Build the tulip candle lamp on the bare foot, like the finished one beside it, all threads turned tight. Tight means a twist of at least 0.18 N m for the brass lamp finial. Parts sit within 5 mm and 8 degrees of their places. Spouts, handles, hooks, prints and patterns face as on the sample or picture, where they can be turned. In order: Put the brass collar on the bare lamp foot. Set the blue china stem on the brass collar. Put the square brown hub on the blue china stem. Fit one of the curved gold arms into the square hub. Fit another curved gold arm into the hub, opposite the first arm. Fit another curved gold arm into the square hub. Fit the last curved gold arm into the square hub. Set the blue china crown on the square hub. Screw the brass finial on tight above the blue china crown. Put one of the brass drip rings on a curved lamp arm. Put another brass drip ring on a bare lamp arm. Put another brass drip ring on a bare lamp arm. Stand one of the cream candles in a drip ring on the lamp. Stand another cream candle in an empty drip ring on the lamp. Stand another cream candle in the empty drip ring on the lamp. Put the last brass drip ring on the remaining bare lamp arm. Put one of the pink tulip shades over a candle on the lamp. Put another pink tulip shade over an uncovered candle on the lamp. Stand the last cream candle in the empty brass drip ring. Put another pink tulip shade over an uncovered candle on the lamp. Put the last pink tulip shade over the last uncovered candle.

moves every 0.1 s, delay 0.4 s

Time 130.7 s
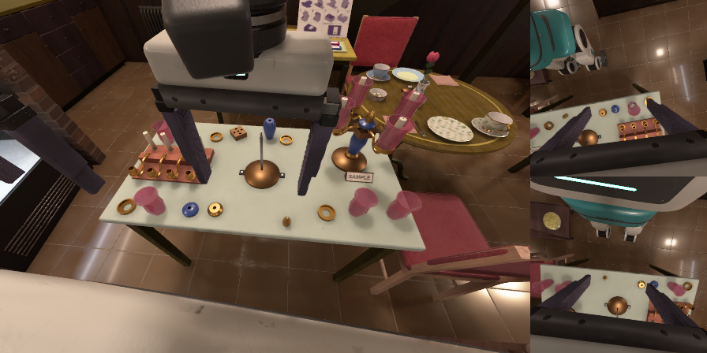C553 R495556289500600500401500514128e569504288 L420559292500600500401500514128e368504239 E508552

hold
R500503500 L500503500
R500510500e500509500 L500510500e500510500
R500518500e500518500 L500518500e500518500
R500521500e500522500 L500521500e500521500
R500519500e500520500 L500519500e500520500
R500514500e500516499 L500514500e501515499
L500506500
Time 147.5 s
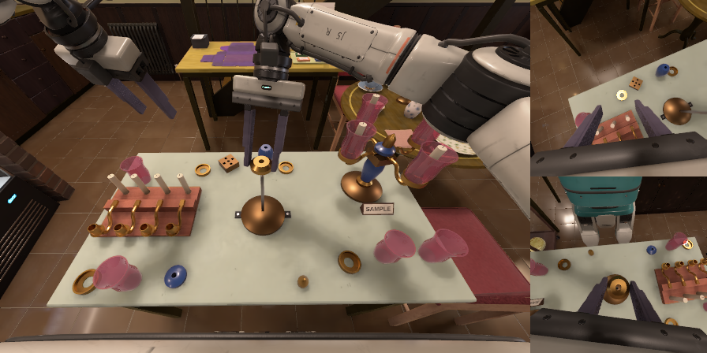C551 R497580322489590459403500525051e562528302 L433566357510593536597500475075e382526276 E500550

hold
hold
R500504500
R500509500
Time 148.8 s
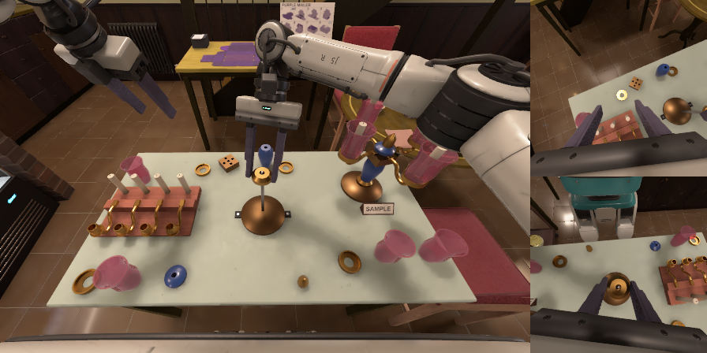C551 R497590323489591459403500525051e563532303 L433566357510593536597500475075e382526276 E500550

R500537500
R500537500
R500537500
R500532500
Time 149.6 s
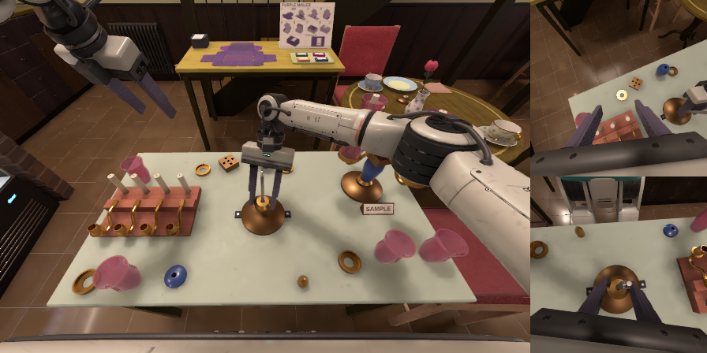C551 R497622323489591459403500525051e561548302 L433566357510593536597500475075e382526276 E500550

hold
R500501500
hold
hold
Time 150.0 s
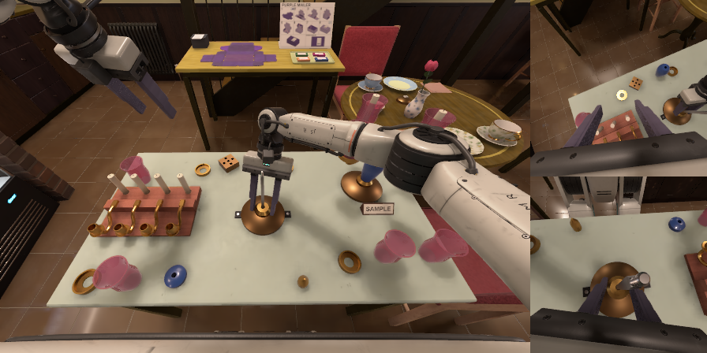C551 R497629323489591459403500525051e559552301 L433566357510593536597500475075e382526276 E500550

R500491500500499500500
R500480500501498500500
R501466501503494499500
R502455501504489499500
R502449501505487499500
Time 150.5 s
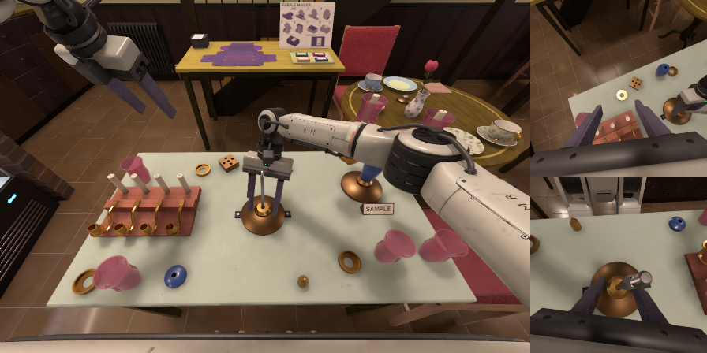C551 R497629323489591459403500525065e559552301 L433566357510593536597500474075e382526276 E500550

R501448501505487499500 L500499500
R501448501505486499500 L501494500
R502449501505486500500 L503491501
R505451500505487500500e501467498 L513498505
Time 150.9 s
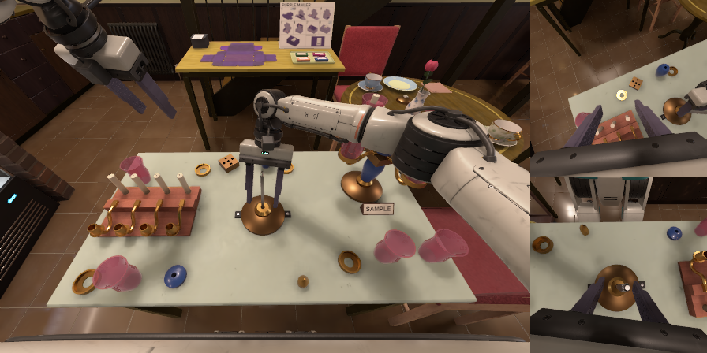C551 R498615323494592462401500516065e560544302 L433566357510593536597500475075e382526276 E500550

R509455499505488500480 L524510509
R514466498505488501500e513474496 L534521512e518501518
R520478496504487501500e521479495 L540526514
R530489492505486501500e533486494 L543527515
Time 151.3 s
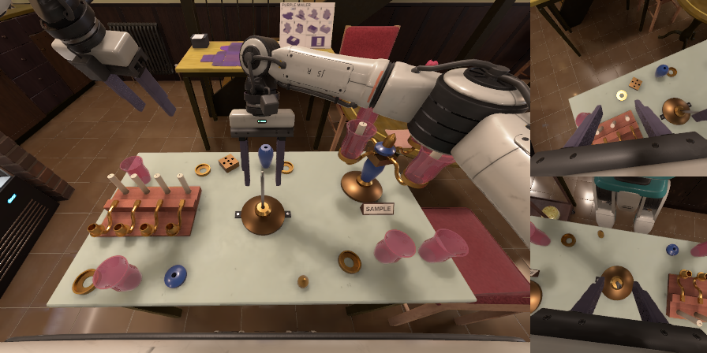C551 R498593324501595469400500496065e560531303 L433564357510593536597500474075e383525276 E500550

R540496489505486502500e546492491 L543528514
R547500487505487502500 L543528514
R549502486504488502500 L543527515
R549505485503489501500 L542528515
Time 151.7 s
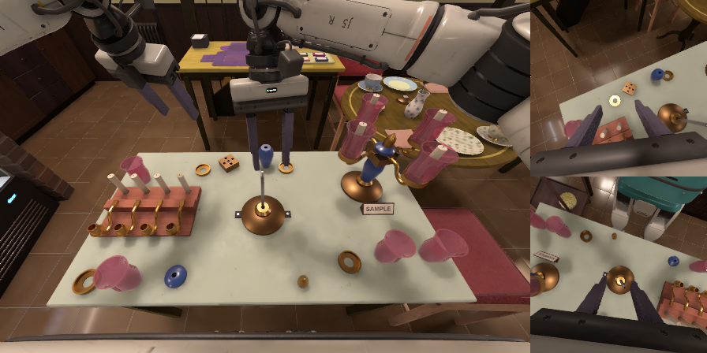C551 R504577323505597478403500477045e566519301 L447571362510593536597500475075e390526284 E500550

R550506485503490501500 L542528515
R550507485503490502500 L542529514
R549507485504488502500 L541529514
R548507485504487502500e545507462 L541528515
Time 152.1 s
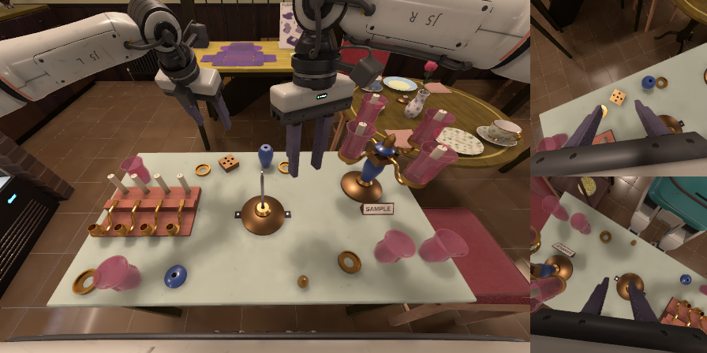C551 R521577318506599486409500460045e588518296 L463582367509593535597500475075e404530294 E500550

R545506486503487503500 L540528514
R537505488502490503500 L535525512
R528505491502493501500 L527520510
R515506496501495500500 L515516506
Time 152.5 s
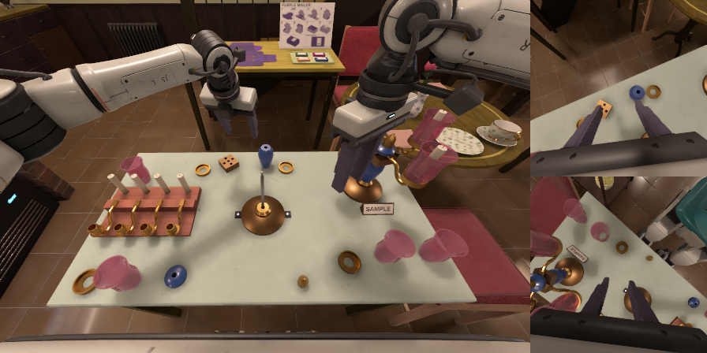C551 R542579312504600493416500445045e610522283 L482595374510593535597500475075e421536300 E500550

R505507499500497500500 L505512502
R501505500500499500500 L500507501
L500503500
hold
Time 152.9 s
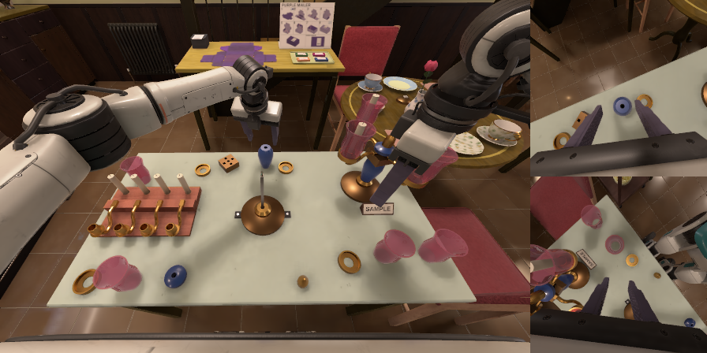C551 R561582306500600500428500431045e625526268 L499607380509593535597500475075e440541302 E500550

hold
hold
hold
L500505501
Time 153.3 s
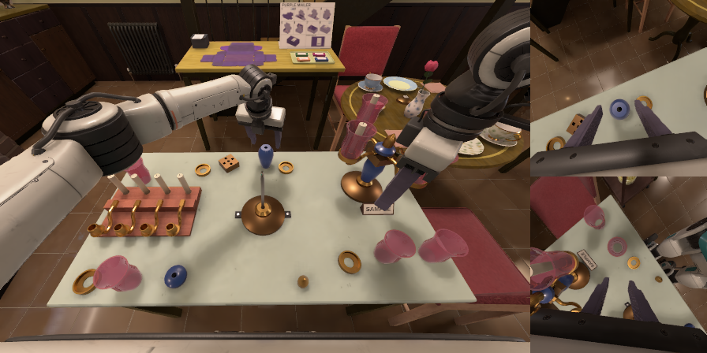C551 R563584305500600500430500429045e626527266 L500611380510593536597500475075e442543302 E500550

L500512501
L500521500
L500525499
L500525500
L500521500
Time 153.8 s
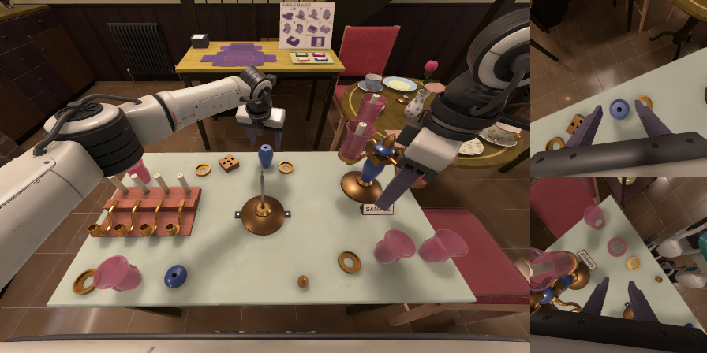C551 R563584305500600500430500429045e626527266 L500612380510593536597500475075e442543302 E500550

L500515500
L500510500
hold
L500501500
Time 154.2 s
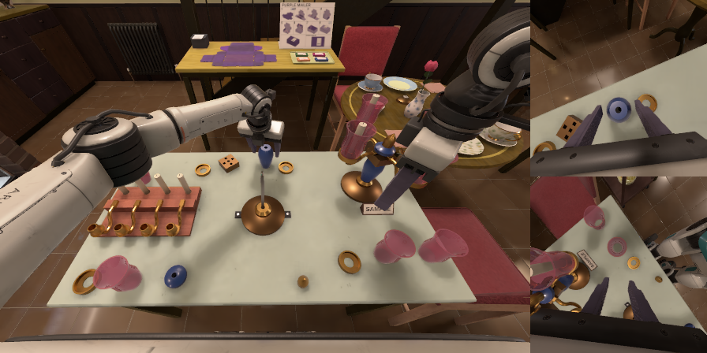C551 R563584305500600500430500429045e626527266 L500623380510593536597500475075e444548301 E500550

L500500500500500500476
hold
hold
hold
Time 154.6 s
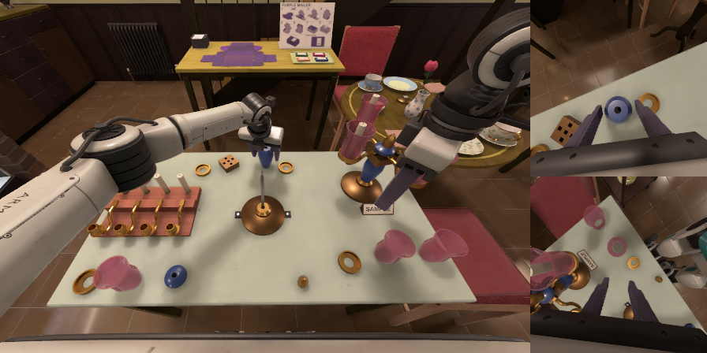C551 R563584305500600500430500429045e626527266 L500626380510593536597500474075e445551301 E500550

hold
hold
hold
hold
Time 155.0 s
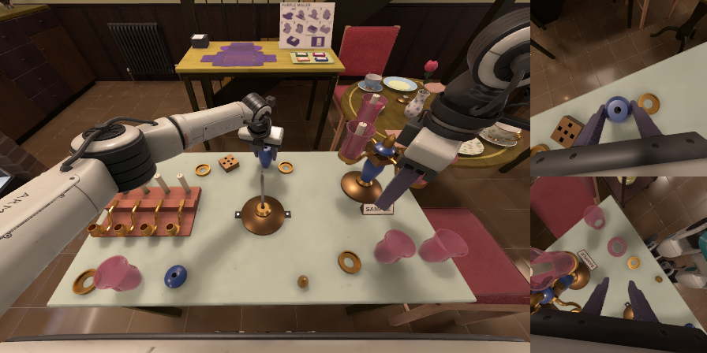C551 R563584305500600500430500429045e626527266 L500626380510593536597500475057e445551301 E500550

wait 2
L500491500
L500482499
L500469491
L500462480
L498457473
L498457469500500500500
L499457468
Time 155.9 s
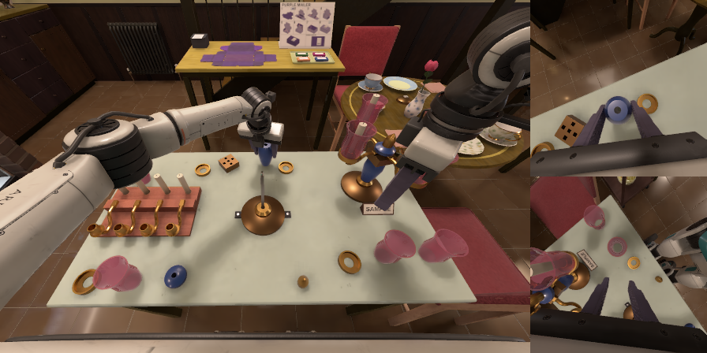C551 R563584305500600500430500429045e626527266 L500621379510593536597500474057e443549301 E500550

L499457467
L498457467
L498457467
L499457467
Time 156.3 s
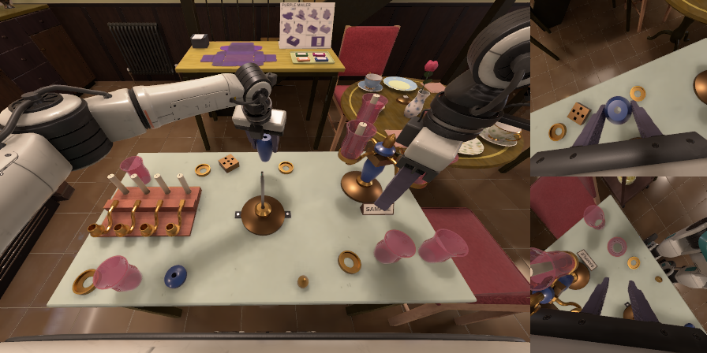C551 R563584305500600500430500429045e626527266 L500604368510593537597500474057e432540302 E500550

L499458466
L498460465
L499463463
L499471464
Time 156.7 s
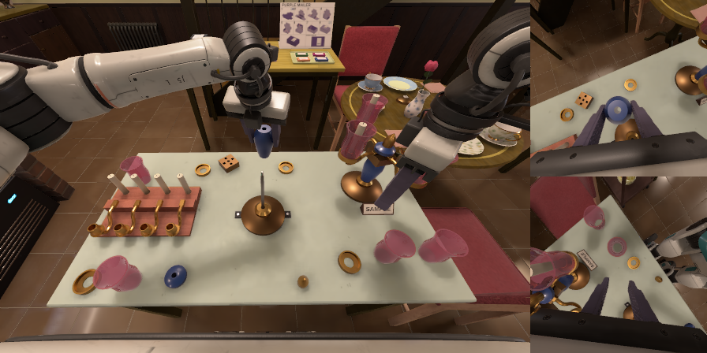C551 R563584305500600500430500429045e626527266 L499586353510593536597500474057e424531301 E500550

L499481466
L499494470
L499505475
L499511484
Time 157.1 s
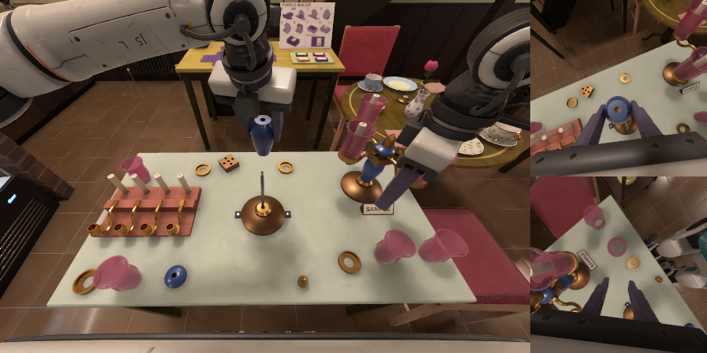C551 R563584305500600500430500429045e626527266 L499570338510593537597500474057e420522299 E500550

L499511494
L500507499
hold
hold
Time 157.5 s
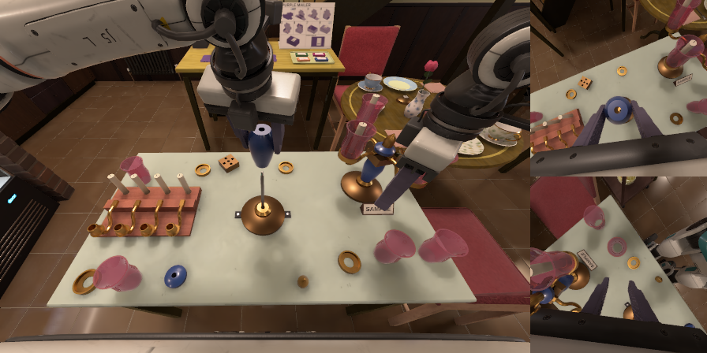C551 R563584305500600500430500429045e626527266 L498568327510593537597500475057e418519298 E500550

hold
L501503500
L501508500
L500511500e499502500
L500511500
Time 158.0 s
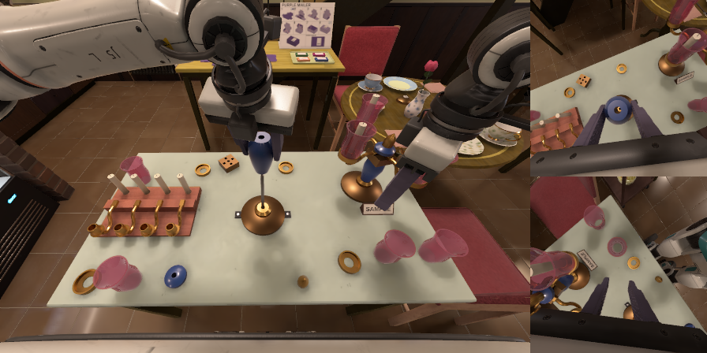C551 R563584305500600500430500429045e626527266 L498572326510593536597500475057e417521298 E500550

L500510499
L500511499
L500516500
L499523500
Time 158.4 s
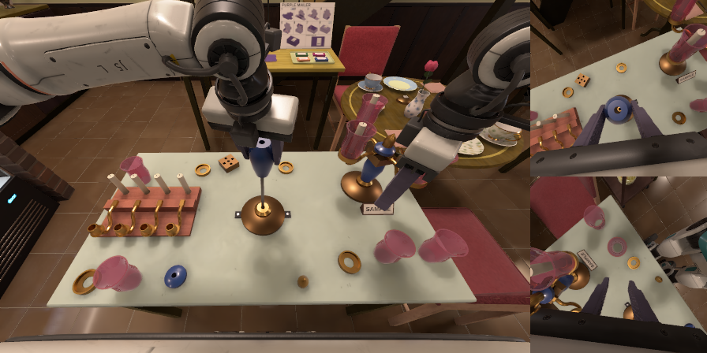C551 R563584305500600500430500429045e626527266 L498575326509593536597500475057e417522298 E500550

L499530500
L500533500
L500535499
L500534499
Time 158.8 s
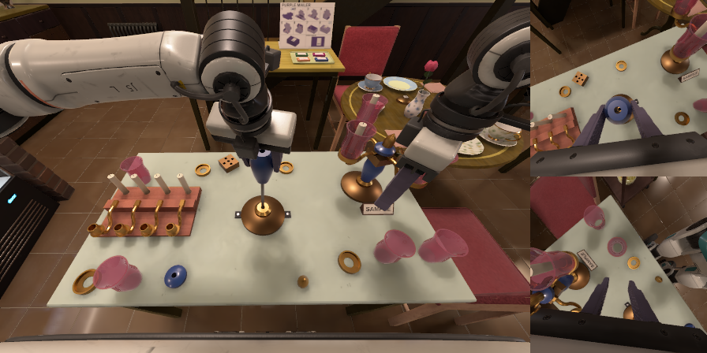C551 R563584305500600500430500429045e626527266 L498582326510593536597500475057e417525298 E500550

L500534500
L500533500
L500527499
L500520499
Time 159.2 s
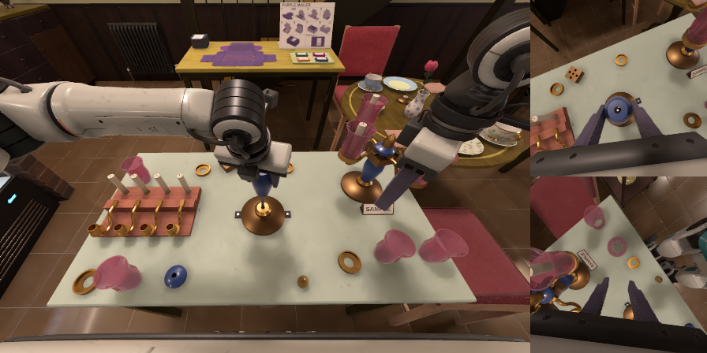C551 R563584305500600500430500429045e626527266 L498597326510593536597500475057e417533299 E500550

L500514500
L500510500499500500514
L500505500
hold
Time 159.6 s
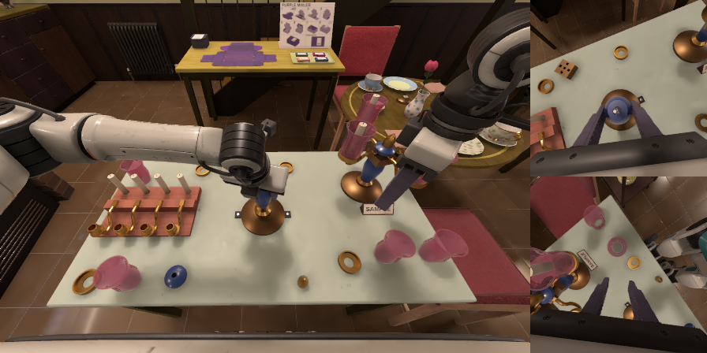C551 R563584305500600500430500429045e626527266 L498611326510593536597500475057e417541299 E500550

hold
hold
hold
L500490500e500491501
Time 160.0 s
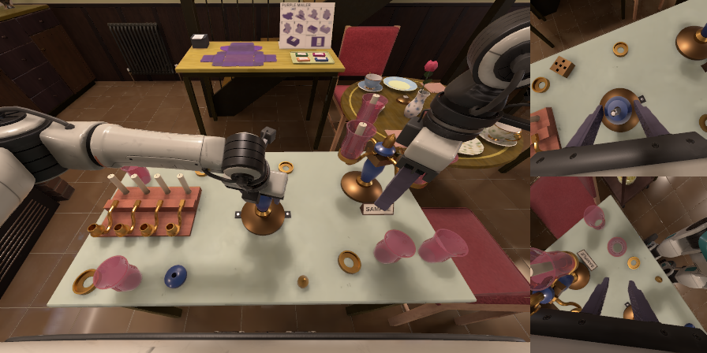C551 R563584305500600500430500429045e626527266 L498615326510593535597500475071e417544299 E500550

L500478500500502500500
L501464499500505500500
L500453500499507501500
L497447505498508501500
L494449510498509501505
L490459516498510501500
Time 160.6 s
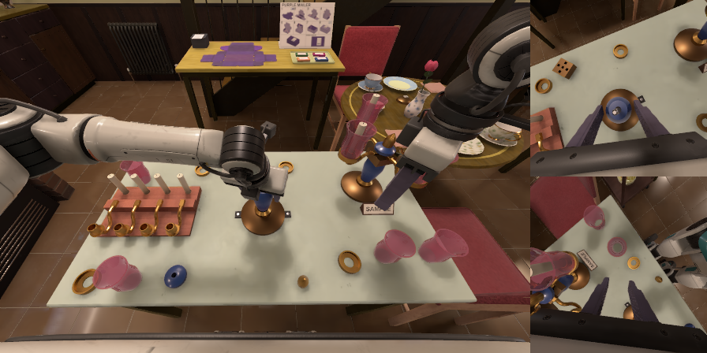C551 R563584305500600500430500429045e626527266 L498610326510593535596500473071e417540299 E500550

L485473523498511501500
L480494532498511501500
L476513538498511501500
L475525539498510501500
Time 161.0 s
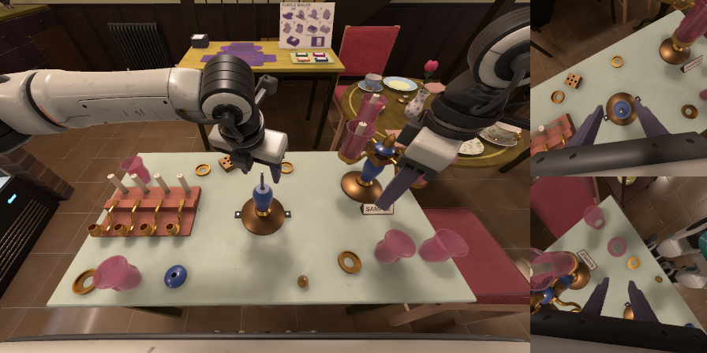C551 R563584305500600500430500429045e626527266 L497588328513594532593500462071e413529298 E500550

L475530538499509501500
L476533537500507501500
L477534536500507501500
L478535536500507501500
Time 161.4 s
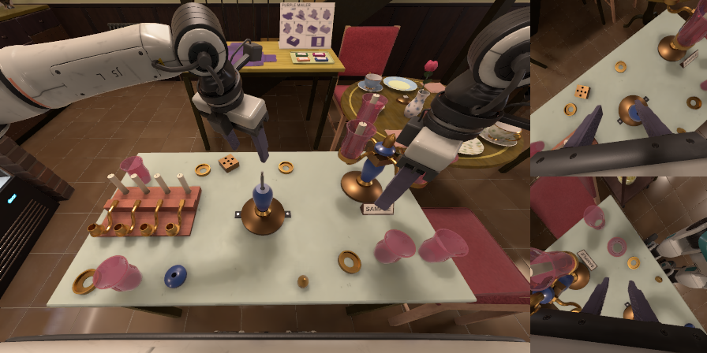C551 R563584305500600500430500429045e626527266 L489584341517595526585500447076e408529296 E500550

L478536535500508501500
L478536535500509501500
L479535534500509501500
L481534531500508502500
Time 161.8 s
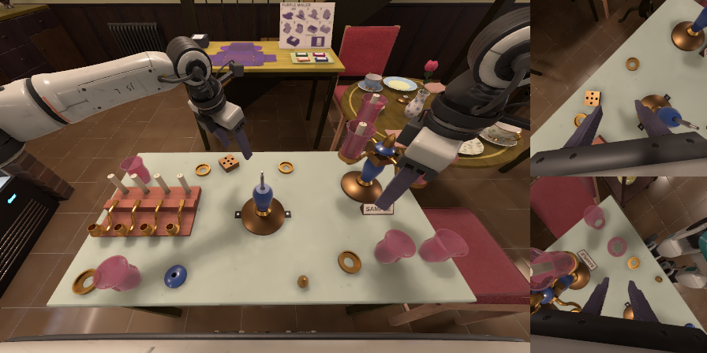C551 R563584305500600500430500429045e626527266 L478598357519596522578499437076e407537295 E500550

L485533525500507502500
L492526514500505501500
L498517505501503500500
L501508501
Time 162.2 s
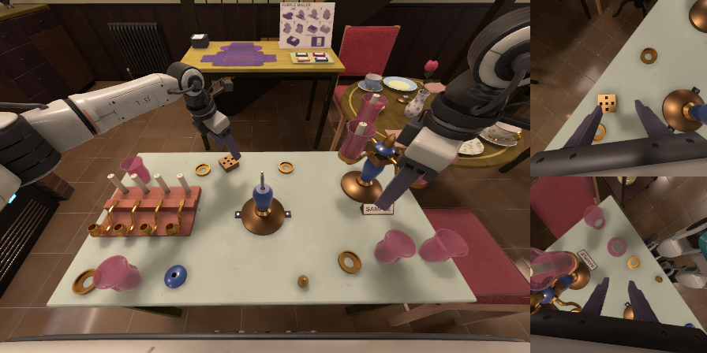C551 R563584305500600500430500429045e626527266 L468613372520596518569499428076e413545297 E500550

L501503500
hold
hold
hold
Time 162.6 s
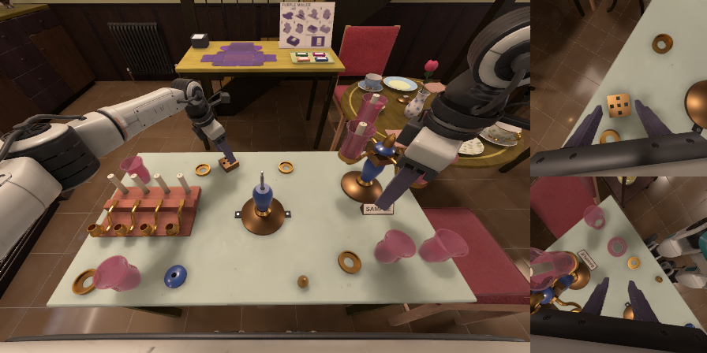C551 R563584305500600500430500429045e626527266 L464625379521597516564499423076e422550299 E500550

L500506500
L501513500
L501520500
L501521500
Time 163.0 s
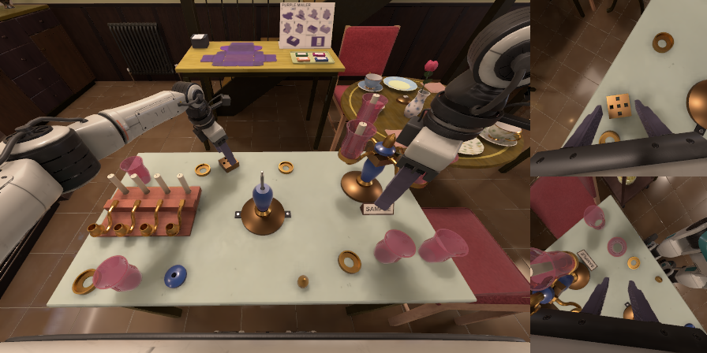C551 R563584305500600500430500429045e626527266 L464626379520597516563500423076e422550299 E500550

L500517500
L500511500
L500505500
hold
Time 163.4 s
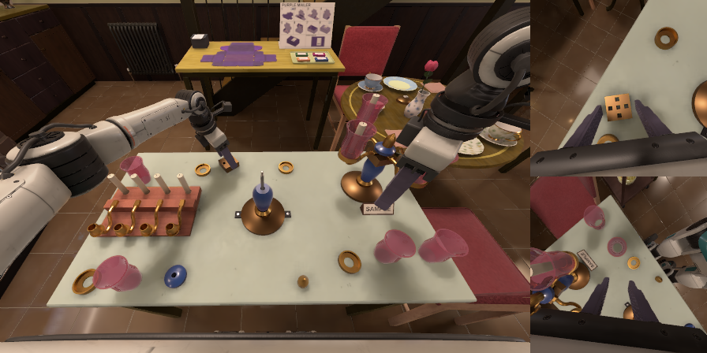C551 R563584305500600500430500429045e626527266 L464632379520597516563500423076e424553299 E500550

hold
L500500501500500501476
hold
L500500500500500500500
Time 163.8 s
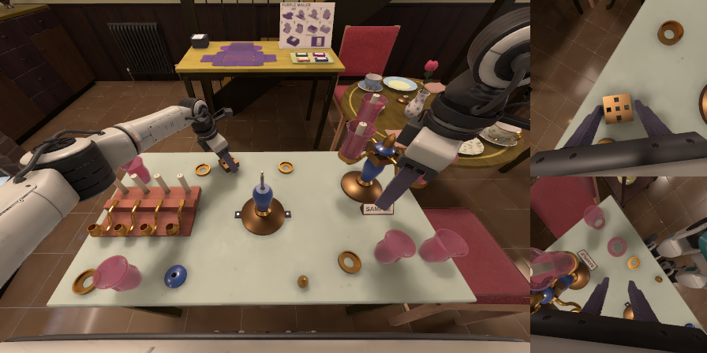C551 R563584305500600500430500429045e626527266 L464636379520596516563500423076e426555298 E500550

hold
hold
hold
hold
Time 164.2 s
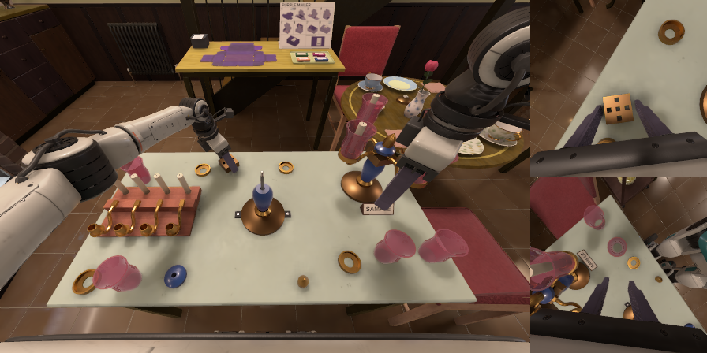C551 R563584305500600500430500429045e626527266 L464636379520597516563500423074e426555299 E500550

L500500500500500500494
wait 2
L500491500500499500500
L501482499500498500500
L505471492500494499500
L511465483500490499500
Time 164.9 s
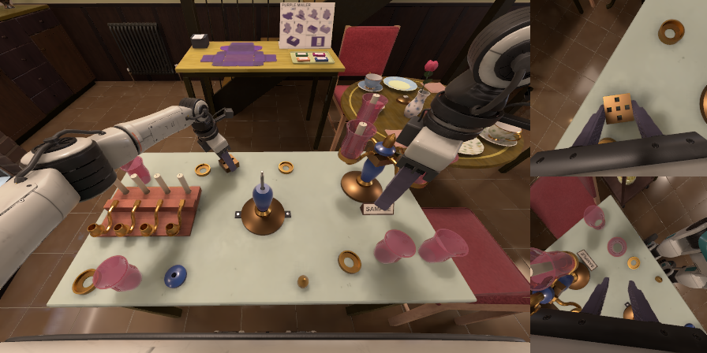C551 R563584305500600500430500429045e626527266 L464636379520597516563500423057e426555299 E500550

L515461476500488500500
L518460472499487500500
L519461470499486500500
L518461470499486500500e488477497
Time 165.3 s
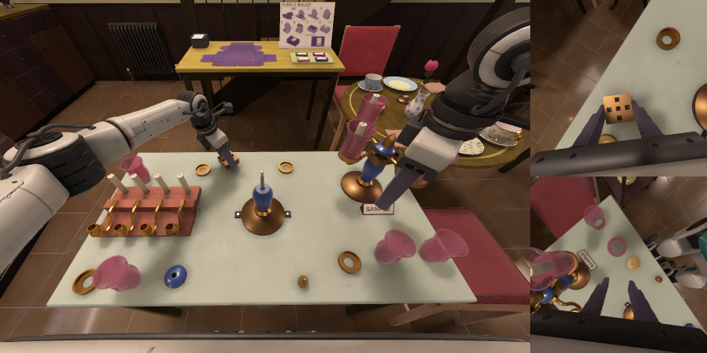C551 R563584305500600500430500429045e626527266 L465629377519597517567500426057e421552298 E500550

L518460471500487500500e495477500
L519460471499488499500e498477501
L519461470499489499500e500479500
L519462469499489500500
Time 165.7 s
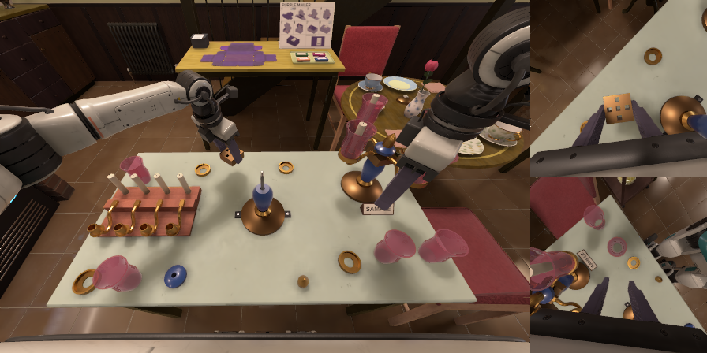C551 R563584305500600500430500429045e626527266 L472613366515597521580500440057e411543297 E500550

L520462469500489500500
L521463468500489500500
L522466467499487500500
L521472467499485500500
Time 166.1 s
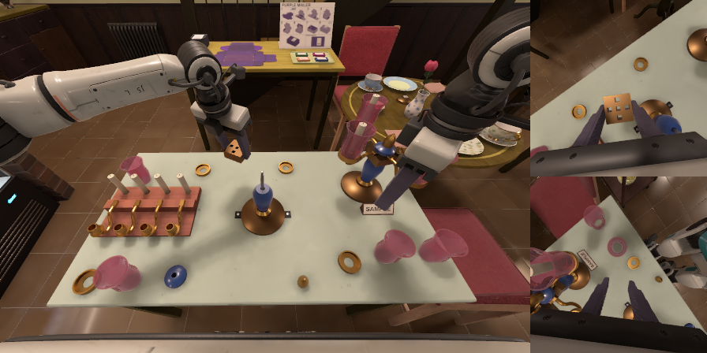C551 R563584305500600500430500429045e626527266 L480596353511597524590500456057e409534296 E500550

L518482471500484499500
L515493475500484500500
L513503477499487500500
L513509480500491500500
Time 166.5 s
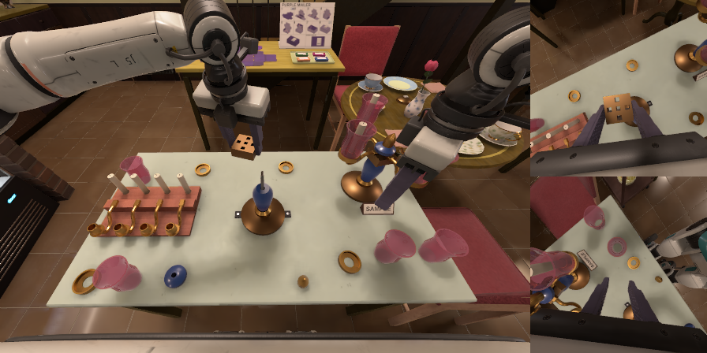C551 R563584305500600500430500429045e626527266 L489580339507597525596500473057e414525297 E500550

L508511488500495500500
L503510495500497500500
L500507499
hold
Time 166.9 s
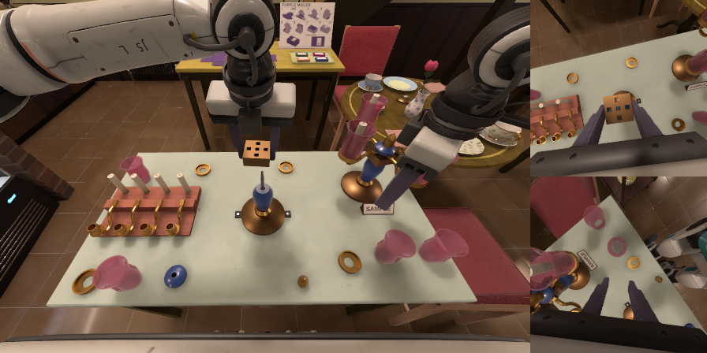C551 R563584305500600500430500429045e626527266 L496577328501597526600500495057e421520299 E500550

hold
hold
L500504500
L500508501499500500500
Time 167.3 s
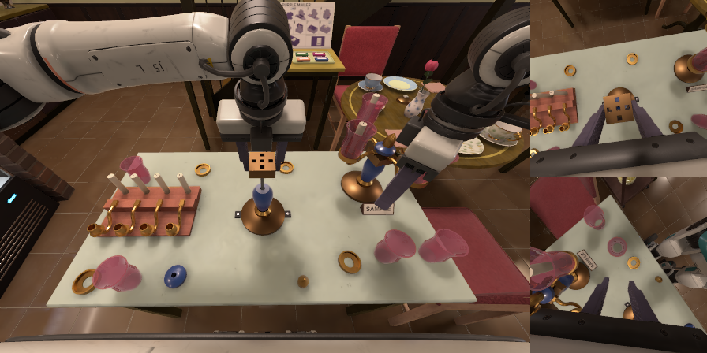C551 R563584305500600500430500429045e626527266 L498581324499597526600500501057e424522300 E500550

L500510500
L500510500
L500510500
L500512500
L500517500
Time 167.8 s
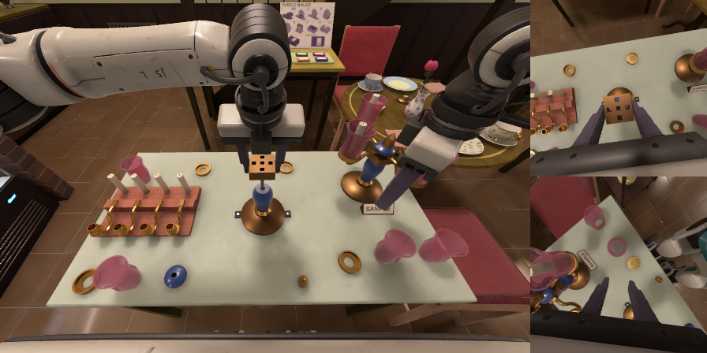C551 R563584305500600500430500429045e626527266 L498583325499597525600500501057e424523300 E500550

L500522500
L500522500
L500519499
L500514500
